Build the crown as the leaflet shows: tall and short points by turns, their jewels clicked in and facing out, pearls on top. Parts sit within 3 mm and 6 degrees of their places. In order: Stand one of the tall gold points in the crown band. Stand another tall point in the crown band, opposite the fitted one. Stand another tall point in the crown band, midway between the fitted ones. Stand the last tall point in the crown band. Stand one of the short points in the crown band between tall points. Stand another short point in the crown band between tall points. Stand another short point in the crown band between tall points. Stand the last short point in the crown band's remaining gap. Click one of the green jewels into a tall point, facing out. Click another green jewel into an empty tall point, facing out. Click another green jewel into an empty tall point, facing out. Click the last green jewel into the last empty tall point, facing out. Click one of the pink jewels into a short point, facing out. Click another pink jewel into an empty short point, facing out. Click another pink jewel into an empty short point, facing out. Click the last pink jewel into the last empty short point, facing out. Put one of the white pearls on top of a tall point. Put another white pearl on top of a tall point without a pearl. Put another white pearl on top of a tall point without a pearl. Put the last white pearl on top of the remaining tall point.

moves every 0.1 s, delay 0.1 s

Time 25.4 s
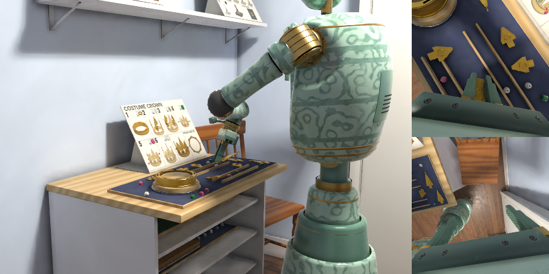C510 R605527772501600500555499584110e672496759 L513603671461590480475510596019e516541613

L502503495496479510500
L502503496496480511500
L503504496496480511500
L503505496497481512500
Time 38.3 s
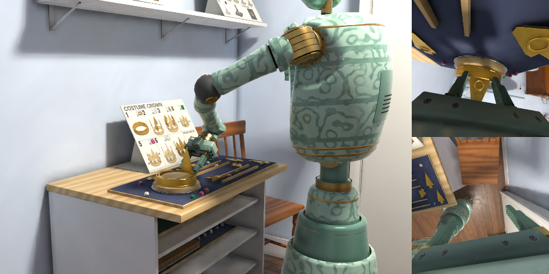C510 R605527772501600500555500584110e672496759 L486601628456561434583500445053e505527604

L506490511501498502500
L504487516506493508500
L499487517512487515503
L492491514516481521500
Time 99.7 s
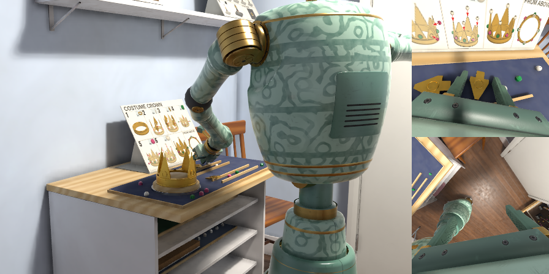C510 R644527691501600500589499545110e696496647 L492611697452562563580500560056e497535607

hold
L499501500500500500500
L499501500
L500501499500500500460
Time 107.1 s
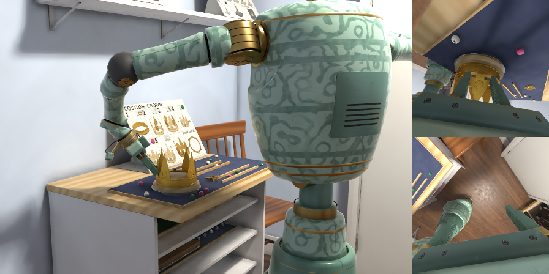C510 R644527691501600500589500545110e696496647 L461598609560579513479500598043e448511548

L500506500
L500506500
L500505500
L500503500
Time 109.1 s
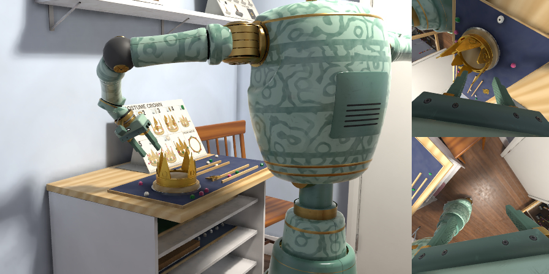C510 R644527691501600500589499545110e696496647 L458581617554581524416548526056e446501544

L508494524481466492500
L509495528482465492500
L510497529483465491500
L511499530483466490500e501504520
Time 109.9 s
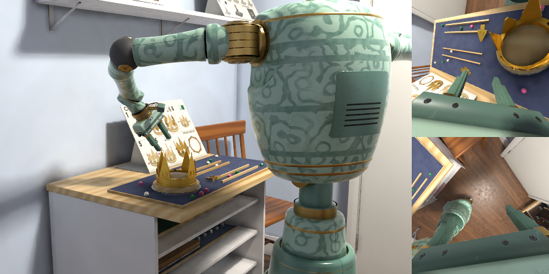C510 R644527691501600500589499545110e696495647 L466580641548581533457554427056e447501558

L511509534485466488500e507510525
L512512533485466488500e509510527
L512515533486466488500e511512527
L511516534487466487500e513514527
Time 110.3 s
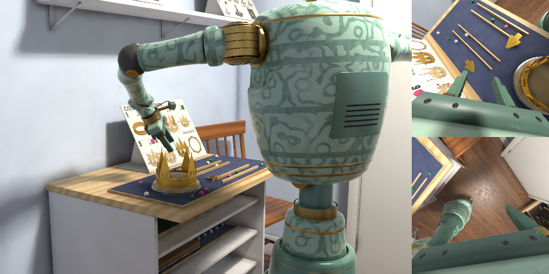C510 R644527691501600500589499545110e696496647 L471585656545581538510537408056e450505571

L511519532487467487500e515518527
L510521530488469487500e517521525
L510521528490471488500e518521523
L509520523492477490500e519521519
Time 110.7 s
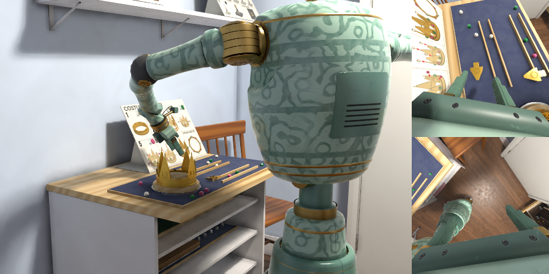C510 R644527691501600500589499545110e696496647 L477594672541580543563509423056e459515585

L507519518494483493500e518520516
L505517511497490496500
L503514505499496499500
L501507502
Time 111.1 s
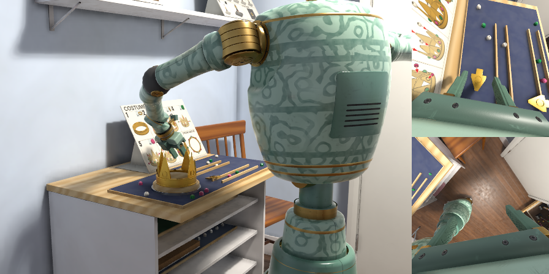C510 R644527691501600500589500545110e696496647 L479601677540580545575500434056e465521590

hold
hold
L500503500
L501507501500499500500
L503512502500498500500
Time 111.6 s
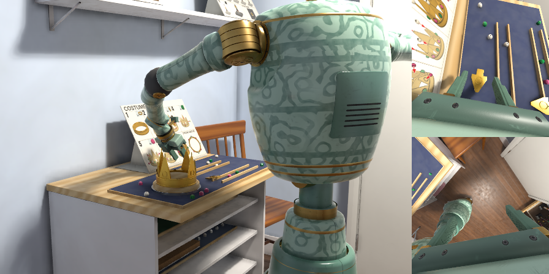C510 R644527691501600500589500545110e696496647 L479603678540580545575500434056e467522591

L504515503e511515503
L504516503
L503514503
L502510503
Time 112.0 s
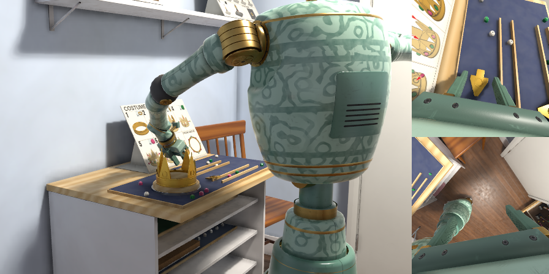C510 R644527691501600500589499545110e696496647 L481610679539580546576500435056e473529594

L501506501
L501503500
hold
hold
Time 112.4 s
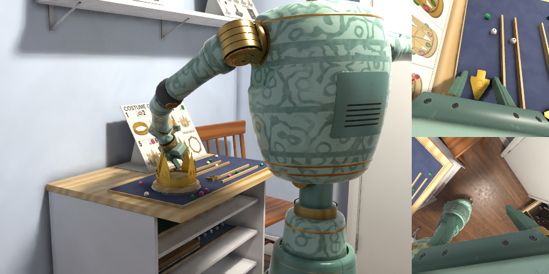C510 R644527691501600500589499545110e696496647 L481612680539580546576500435056e474530594

L501503500500500501460
L501503500500500501460
L501503500500500500460
L500503500500500500490
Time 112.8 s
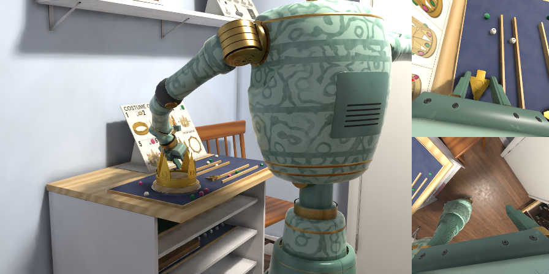C510 R644527691501600500589500545110e696496647 L482612680539580546576500435043e474530594

L500503500500500500490
L500503500500500501490
hold
hold
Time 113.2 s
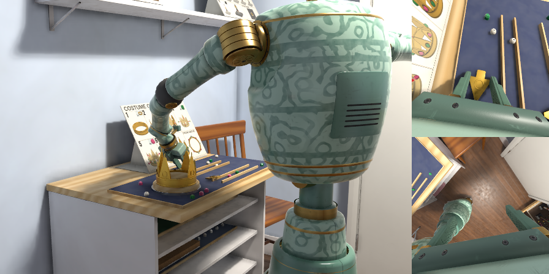C510 R644527691501600500589500545110e696496647 L482612680539580546576500435043e474530594

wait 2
L500494500
L500484499501501501500
L502470494505506505500
L505460486509512511500
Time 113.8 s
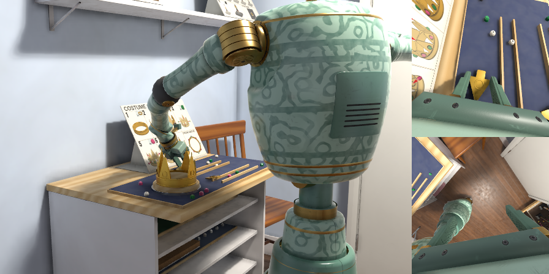C510 R644527691501600500589500545110e696496647 L482609680538580546576501435043e471528593

L507457479512518516500
L510460476515523519500
L511463476516525521500
L510465476515525522500
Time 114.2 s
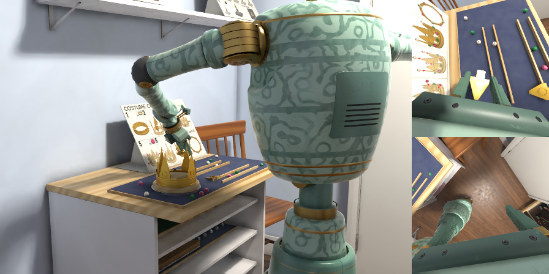C510 R644527691501600500589500545110e696496647 L484591672532579552554530421043e457512581

L510466476515525523500
L511467476514525524500
L510469477513523524500
L509471479512520522500
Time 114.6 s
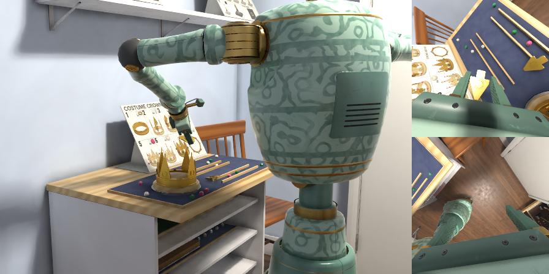C510 R644527691501600500589500545110e696496647 L489575660525576560501562422043e449499567

L507478484508515516500
L504485490505509510500
L502493495502504505500
L500498499501502502500
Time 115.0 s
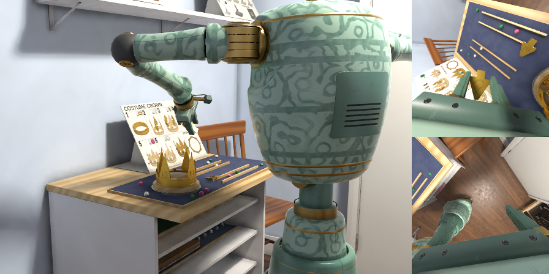C510 R644527691501600500589500545110e696496647 L492567655521574564474568431043e447498561

hold
hold
B500501501
B499504510
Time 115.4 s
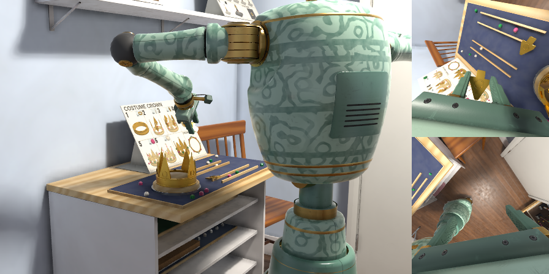C510 R644527691501600500589500545110e696496647 L492566654521573565471568432043e447497561

B496508527
B493513544
B491517555
B491518558
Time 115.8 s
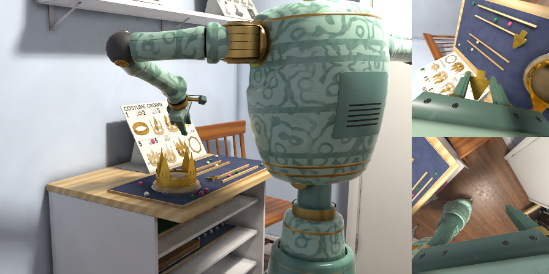C510 R632527692501600500585500552110e686496652 L483566644515574566476567430043e446497547

B491516554
B493513544
B496508528
hold
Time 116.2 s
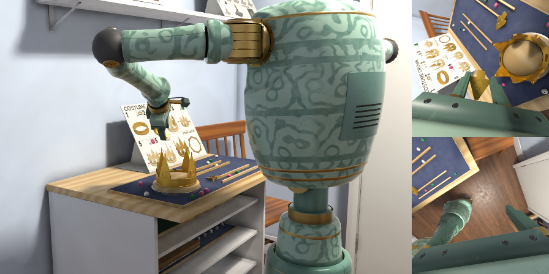C510 R606527691501600500576499565110e666496661 L466566620505573568488568428043e445497519

hold
hold
hold
hold
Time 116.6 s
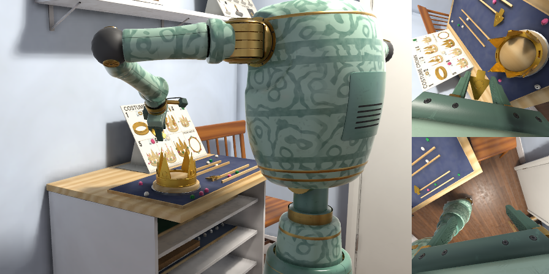C510 R603527691501600500575500566110e664496661 L465566617504574568489568427043e446497516

hold
hold
hold
hold
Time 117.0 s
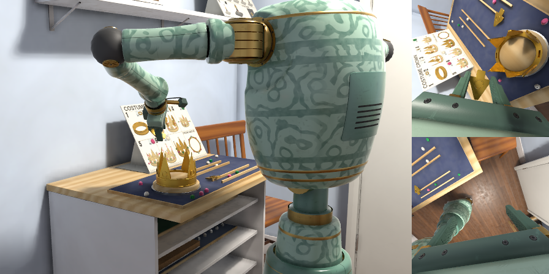C510 R603527691501600500575500566110e664496661 L465566617504573568489568427043e446497516

L503502495501503504500
L507504490502507510500
L513507482503513517500
L517509476503518523500
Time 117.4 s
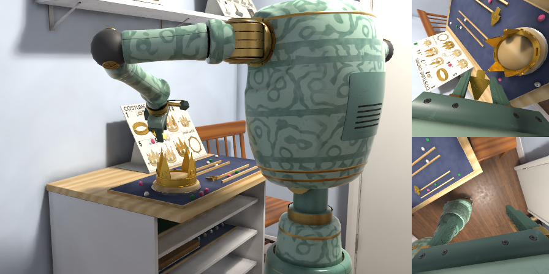C510 R603527691501600500575500566110e664496661 L467567614501572569476567430043e446500512

L520508472503521528500
L521507471503522530500
L520509472503522531500
L518512476502521532500e504511490
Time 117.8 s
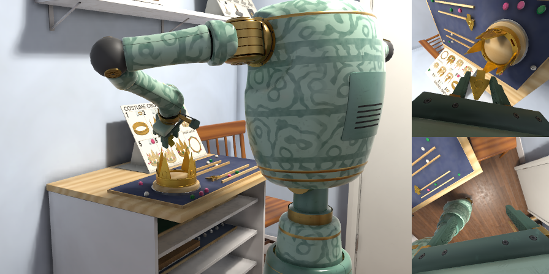C510 R603527691501600500575500566110e664496661 L475571604494569573436553445043e448504505

L513519482501519530500e503513500
L508526489500516527500e502517506
L505529495500513522500e502519510
L503529498500510516500e502518512
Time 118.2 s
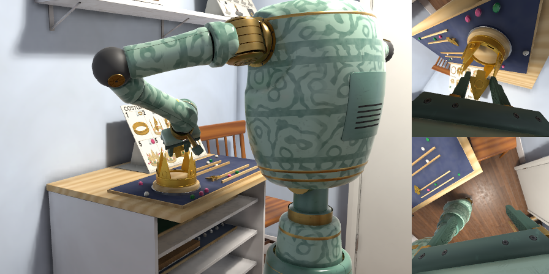C510 R603527691501600500575500566110e664496661 L480579596486563577406517469043e449510503

L501527501500506510500e501515512
L500522503500503505500
L499515503
L499509502
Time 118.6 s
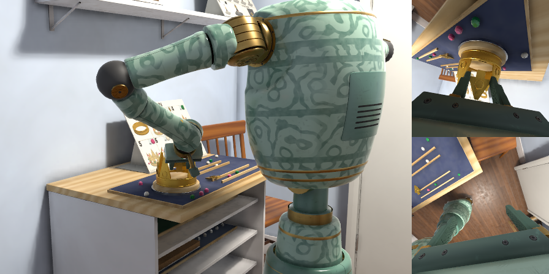C510 R603527691501600500575500566110e664496661 L481592596484560578402500480043e450518509

L500505501
hold
hold
hold
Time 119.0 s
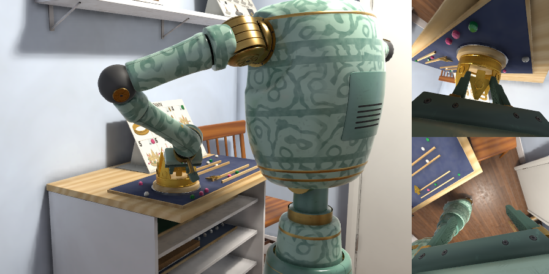C510 R603527691501600500575500566110e664496661 L481593597484560578402500479043e450519509

hold
L500500500
L501501500499499500500
L501503500
L500505500
L500506500
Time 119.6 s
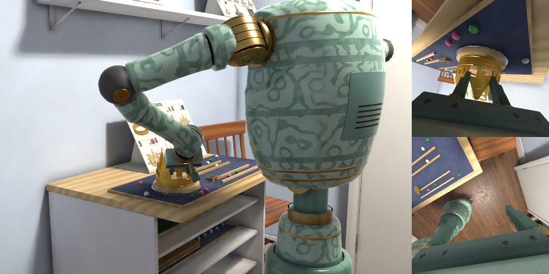C510 R603527691501600500575500566110e664496661 L481595597483561578402500479043e451520510

L501505499
L501504499
L500504499
L500504500
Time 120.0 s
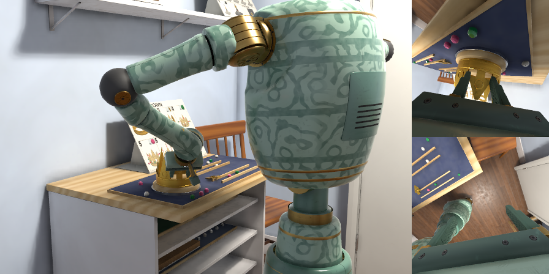C510 R603527691501600500575500566110e664496661 L481597597483560578402500479043e451521510

hold
hold
hold
L500503499
L500506500
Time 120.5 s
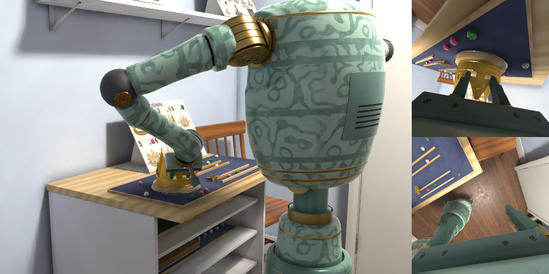C510 R603527691501600500575500566110e664496661 L481598597483561578402500479043e451522511

L500507500
L499505500
L500503500
L500501499500500500510
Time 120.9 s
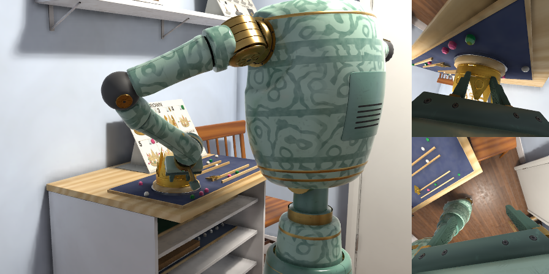C510 R603527691501600500575500566110e664496661 L481600597483561578402500479043e452523511

L500501499
hold
hold
L501499499
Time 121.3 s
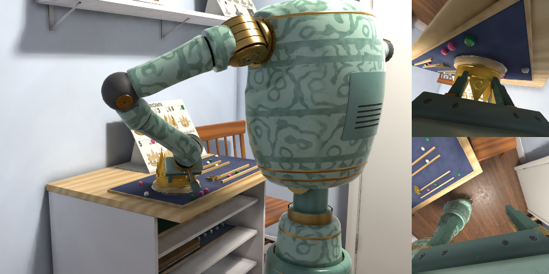C510 R603527691501600500575500566110e664496661 L481601597483561578402500479053e452524511

L502495494
L502490488500500499500e498491490
L502481481497499495500e495480483
L502474478493498491503e496473475
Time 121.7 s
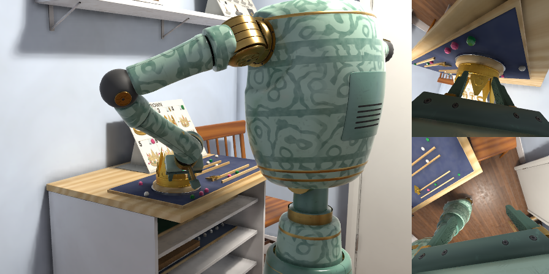C510 R603527691501600500575500566110e664496661 L482598593484561577402502478053e452522509

L501471482488497485500e497468474
L500471487484496480500e497465482
L499473491482495478500e495462494
L499475493481494478500
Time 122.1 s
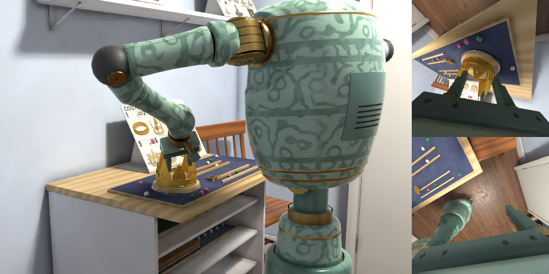C510 R603527691501600500575500566110e664496661 L482585586497578563406520471056e450508499

L499475493481494479500
L499475492480493480500
L498475492481493482500e498473508
L498478494483494484500e499486504
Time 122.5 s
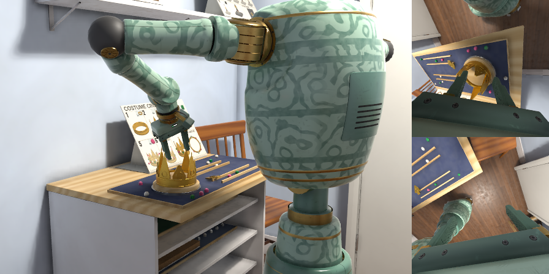C510 R603527691501600500575499566110e664496661 L481575582517590539419536454056e448492501

L500483496487496488500e499494505
L501489497491498493500e499498505
L500494499
L500498499498500499500
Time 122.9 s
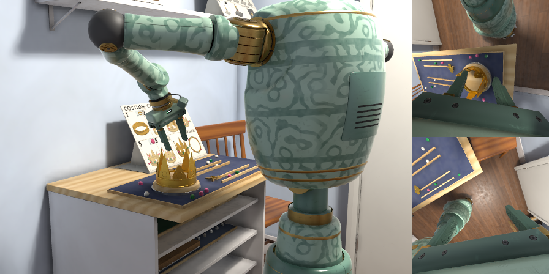C510 R603527691501600500575500566110e664496661 L481569580529592525427538443056e448489502

hold
hold
hold
B503496496
B508488490
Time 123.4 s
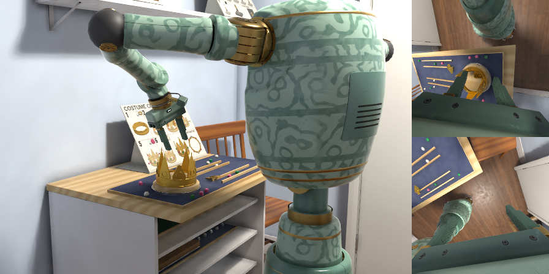C510 R603527691501600500575500566110e664496661 L481568580530592524427538443056e448488503

L501500502500500500500 B513479483
B518472476
B521466471
B524461468
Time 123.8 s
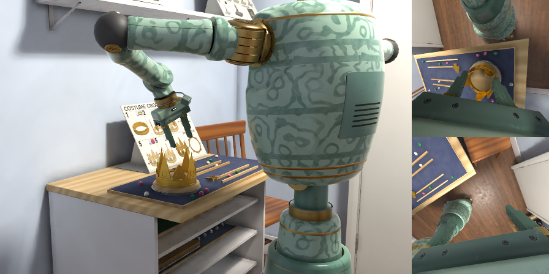C510 R615527701501600500579499562110e676496669 L486569598531592522424539448056e449489526

B526458466
B526457464
B525459465
L500499499 B524462468
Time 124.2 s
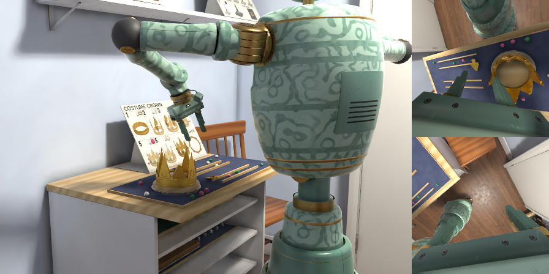C510 R634527715501600500584500554110e690496676 L496569624533592519420539455056e452489552

B521467473
B516473478
B512481484
B507490491
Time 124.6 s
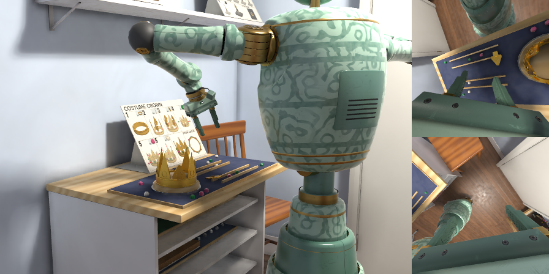C510 R653527726501600499588500547110e706496682 L508569647535592516416538462056e458489579

hold
hold
hold
hold
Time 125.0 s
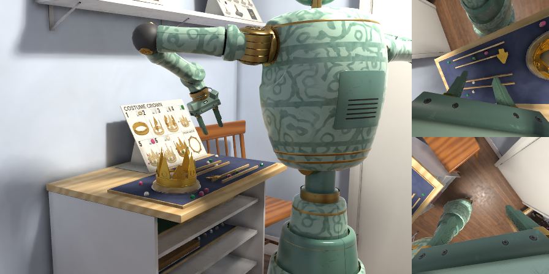C510 R657527727501600500589499545110e708496683 L510568651535592516415539463056e459489584

hold
hold
hold
L500504498497499498500e500505502
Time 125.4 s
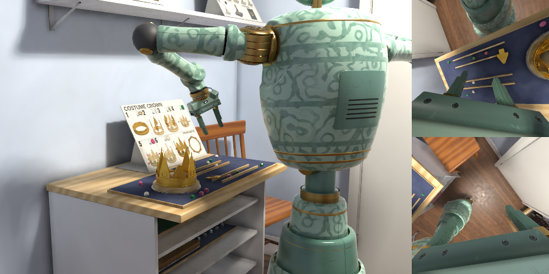C510 R657527728501600500589499545110e708496683 L510568651535592516415539463056e459489584

L499509497492498497500e500508508
L498515496485496495500e500507517
L497521494480494492500e502512525
L496524492476493491500e503515528
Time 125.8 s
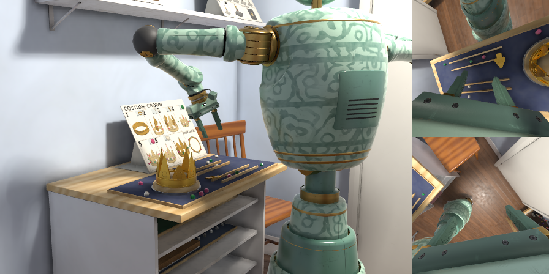C510 R657527728501600500589500545110e708496683 L510572650539592506419537455056e459491588

L496525491473493492500e506518535
L496525492472494493500e508524535
L497526492472494493500e511531533
L498526492474495494500e514533530
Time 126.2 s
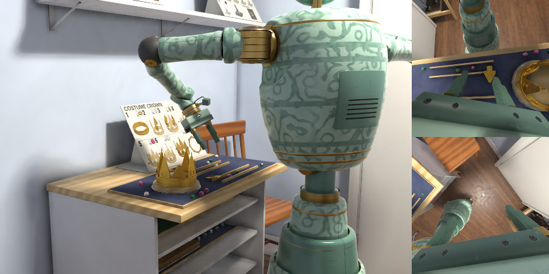C510 R657527728501600500589499545110e708496683 L508584646551582475428525435056e461499602

L498525492477496496500e516533527
L499525492482497498500e515532519
L501523493487498499500e513528512
L503517494e508520505
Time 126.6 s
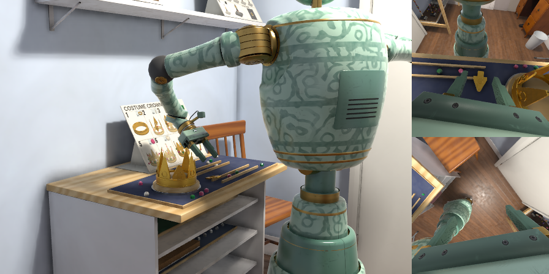C510 R657527728501600500589499545110e708496683 L507595643559565452434505425056e468514613

L504512495498500500500e504512499
hold
hold
hold
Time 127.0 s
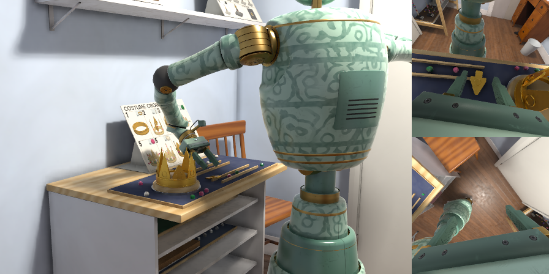C510 R657527728501600500589499545110e708496683 L508601641560561448435500424056e470520614

L500500500
hold
hold
L500500500
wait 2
L501502499500498500500
L503505498501497501500
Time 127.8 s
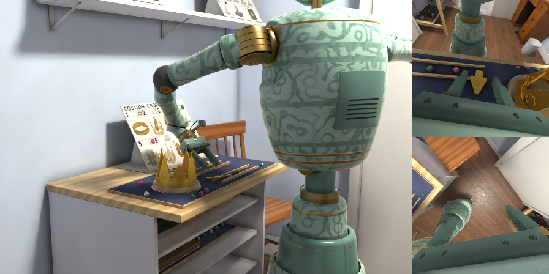C510 R657527728501600500589500545110e708496683 L508601641560562449435500424056e470520614

L504509496501497501500
L505512495
L505513495500499500500
L505512497500499500500
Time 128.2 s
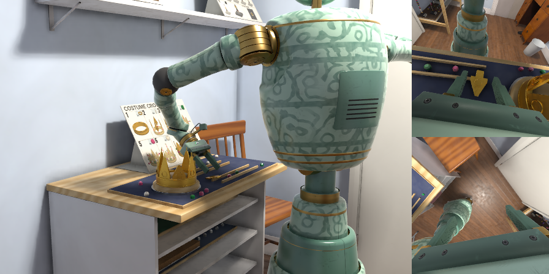C510 R657527728501600500589500545110e708496683 L510605639561562451438500422056e471523613

L503509497
L502505498
hold
hold
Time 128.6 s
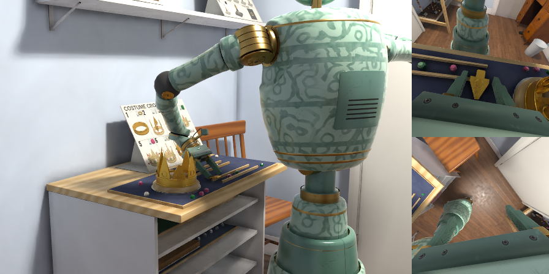C510 R657527728501600500589500545110e708496683 L511609639562562452438500421056e472525613

L500500500500500500460
L500500500500500500460
L500500499500500500460
L500500499500500500490
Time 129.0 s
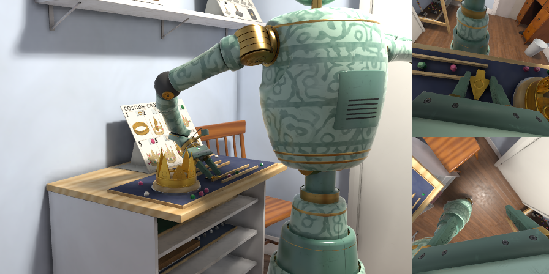C510 R657527728501600500589500545110e708496683 L511609639562562452438500421043e472525613

L500500499500500500490
L500500500500500500490
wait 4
L500491500501500500500
L499481501502503499500
L493474506508511494500
